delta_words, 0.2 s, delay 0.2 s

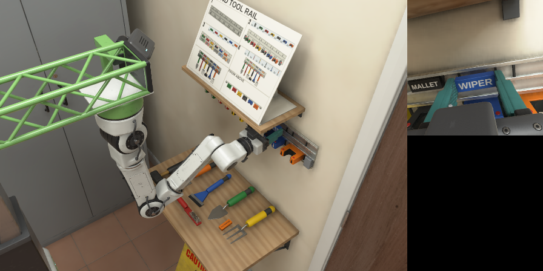R 252 912 1038, 79 -11 60, 61 0 -80, 59. Base. Camera 1375, 0 68 74, 100 0 0

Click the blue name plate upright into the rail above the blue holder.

R right 14 down 2 away 7 close 9 B500500500
